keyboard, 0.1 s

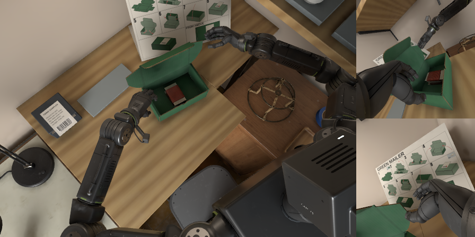R 164 789 563, -91 35 -19, -16 12 98, 40, tips 12 13 105, 17 66 105, 3 66 105, -11 66 102, -23 68 92. L -44 815 305, 27 92 28, -33 36 -87, 40, tips 13 -13 104, 18 -65 105, 3 -66 105, -10 -67 102, -23 -72 92. Base. Camera 943, 6 95 30, 100 -6 0

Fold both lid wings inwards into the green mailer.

L> a14 r2 s1 k1 q5 l5 index 0 -1 0
